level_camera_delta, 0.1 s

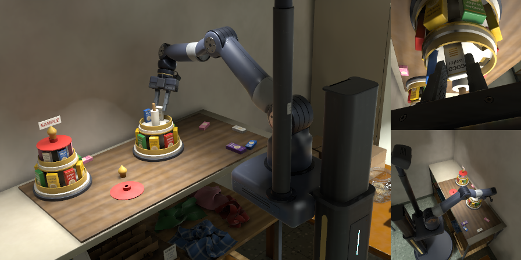R -187 717 1786, -21 88 -43, 95 8 -29, 27. Base. Camera 890, -3 42 91, 100 6 0

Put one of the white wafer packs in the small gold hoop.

R501503496500500500495 B500500500
